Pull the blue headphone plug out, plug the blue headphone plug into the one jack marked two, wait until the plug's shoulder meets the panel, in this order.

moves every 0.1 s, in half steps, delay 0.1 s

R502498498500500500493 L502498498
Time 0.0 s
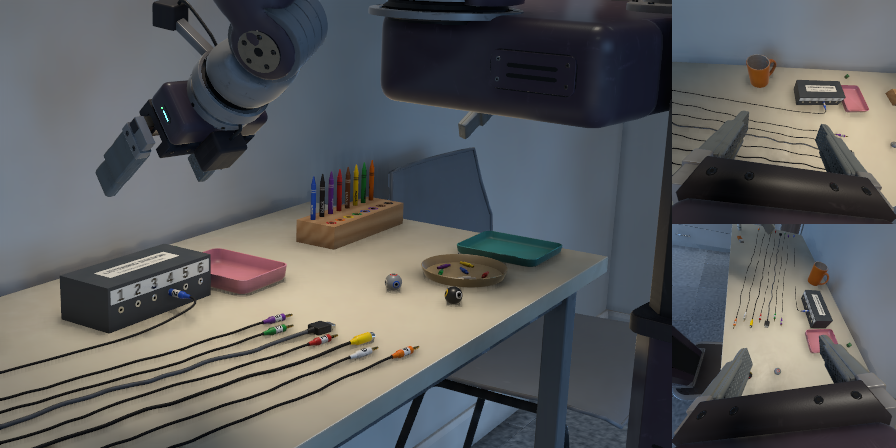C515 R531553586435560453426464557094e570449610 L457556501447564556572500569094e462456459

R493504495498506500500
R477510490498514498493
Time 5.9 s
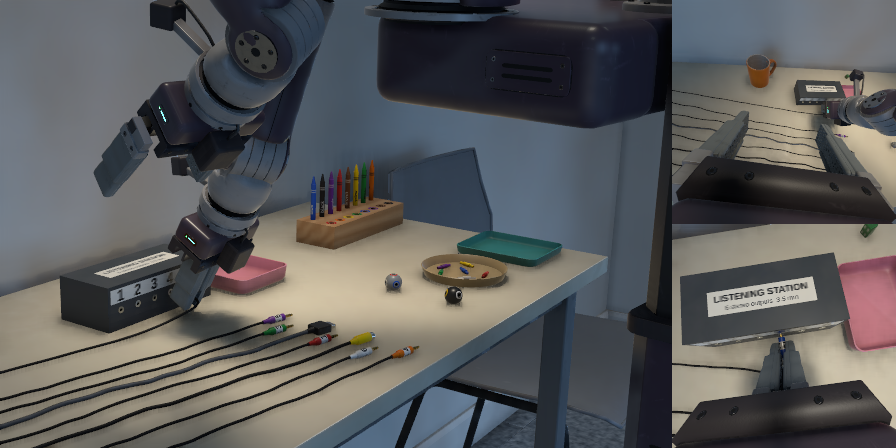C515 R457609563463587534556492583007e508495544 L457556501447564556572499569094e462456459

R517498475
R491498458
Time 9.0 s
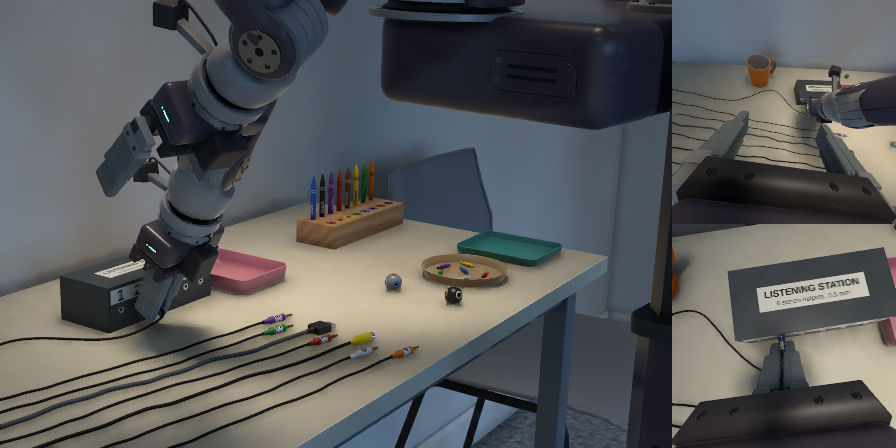C515 R449609552465588533556491583007e507501538 L457556501447564556572499569094e462456459

R504498499
hold
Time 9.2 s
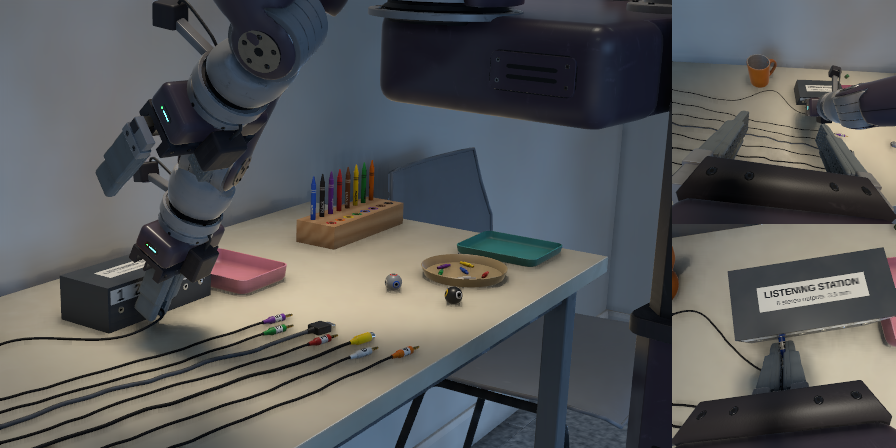C515 R449609552465587533556491582007e508501538 L457556501447564556572499569094e462456459

hold
hold
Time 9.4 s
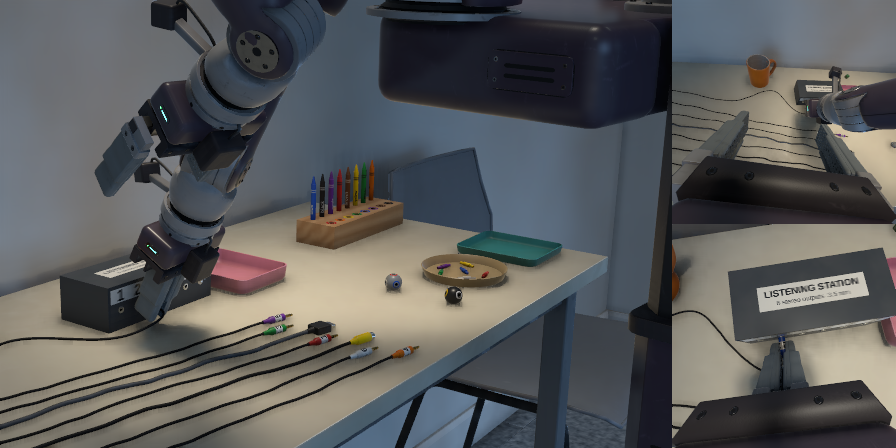C515 R448609552464587534556491582007e508501537 L457556501447564556572499569094e462456459

R504498499
hold
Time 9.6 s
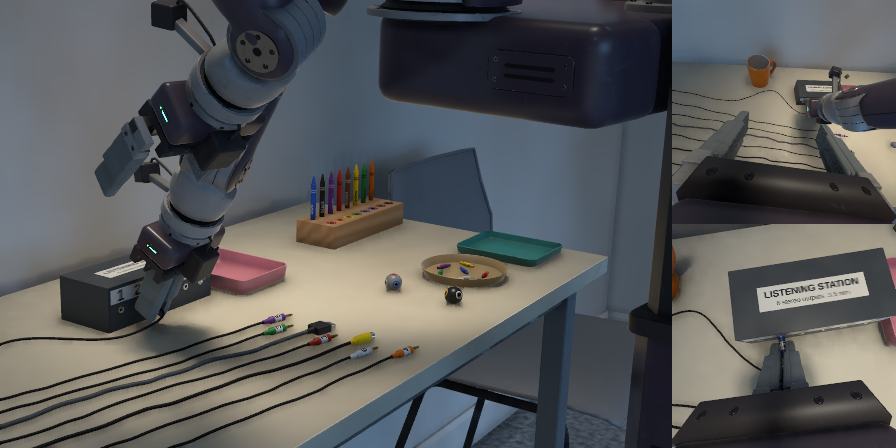C515 R448609552464587534556491582007e508501538 L457556501447564556572499569094e462456459

R504496499500500500521
hold
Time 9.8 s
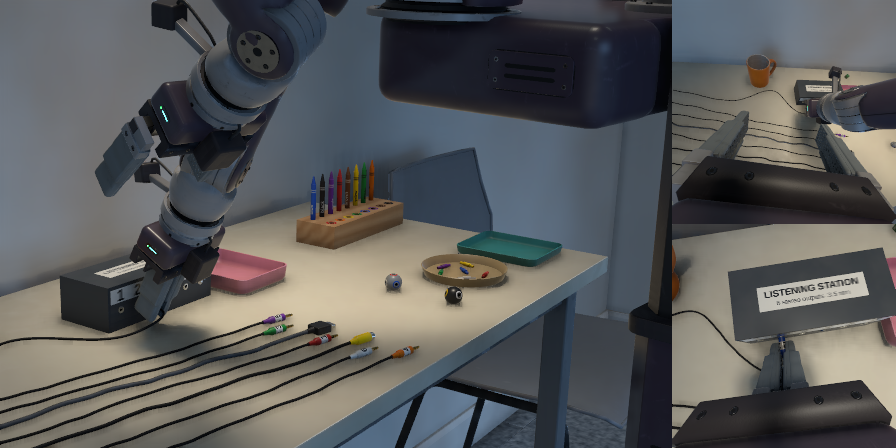C515 R448609552464587534556491582007e508501537 L457556501447564556572499569094e462456459

hold
hold
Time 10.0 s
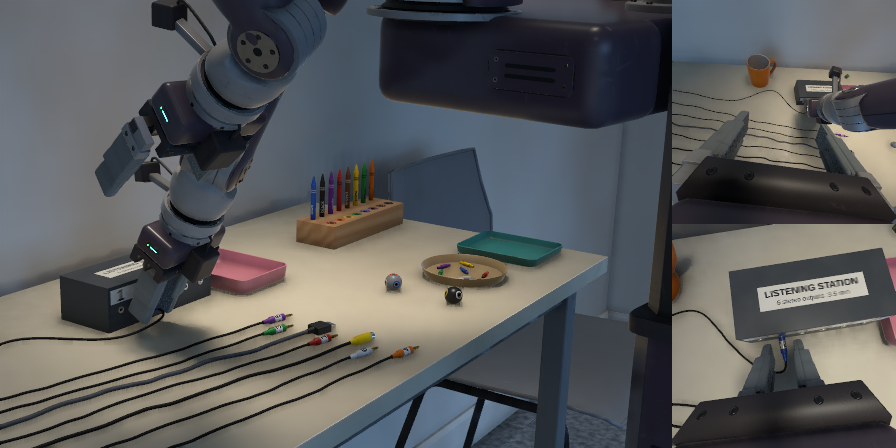C515 R449609552464587534556491582028e508500537 L457556501447564556572499569094e462456459

R506494499
R511484494
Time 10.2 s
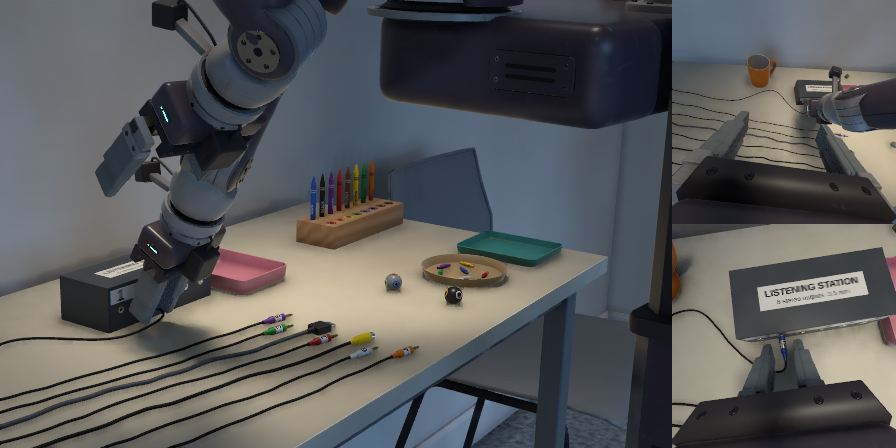C515 R449609552464587534556491582028e508500537 L457556501447564556572499569094e462456459

R521472486500500500511
R531458475
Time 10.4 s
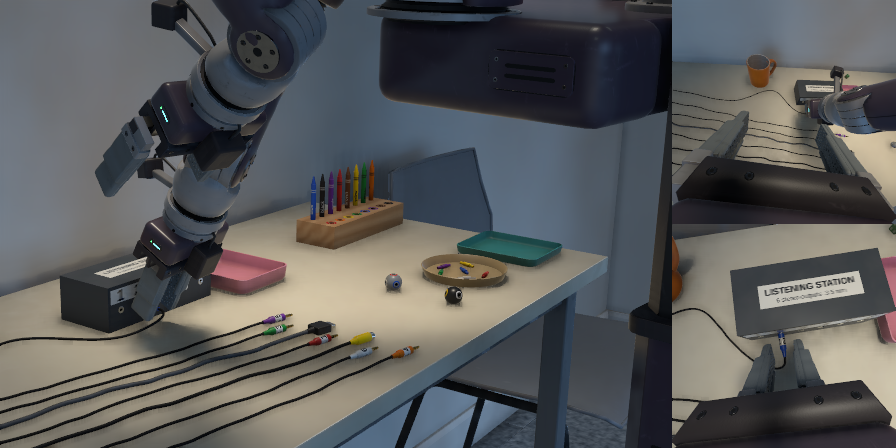C515 R450607551464587534556491582033e508498537 L457556501447564556572499569094e462456459

R545450466500500500511
R556444459
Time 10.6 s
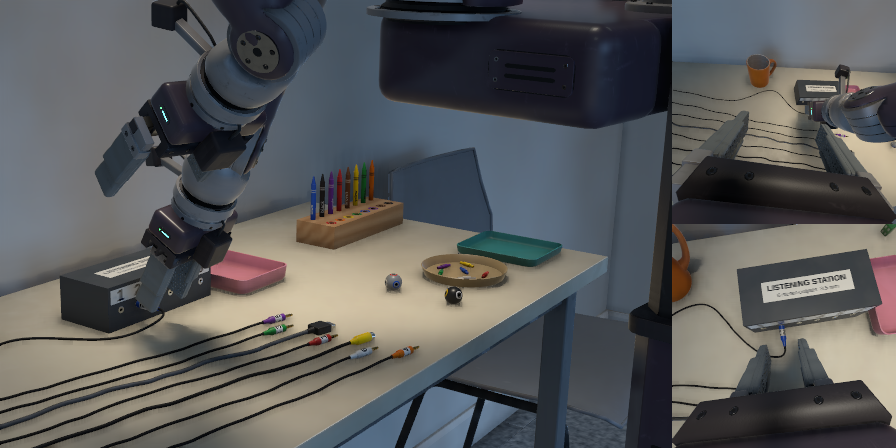C515 R453602548464587534556491582050e508493535 L457556501447564556572499569094e462456459

R554450463500500500506
R539464475
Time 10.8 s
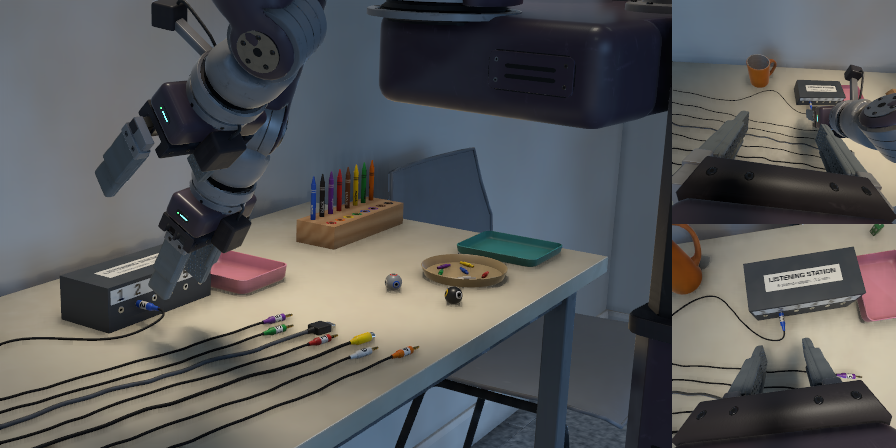C515 R459596543463587534556492583057e509485531 L457556501447564556572499569094e462456459

R523480486
R511492494
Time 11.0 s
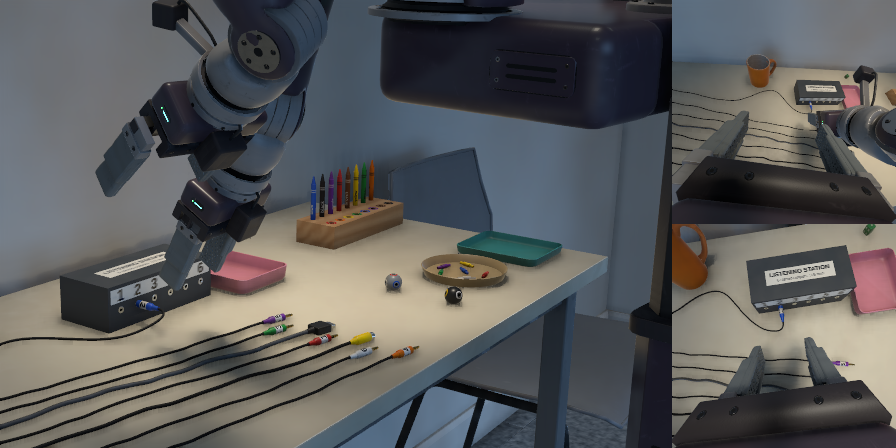C515 R462593541463587534556492583057e510480529 L457556501447564556572499569094e462456459

hold
hold
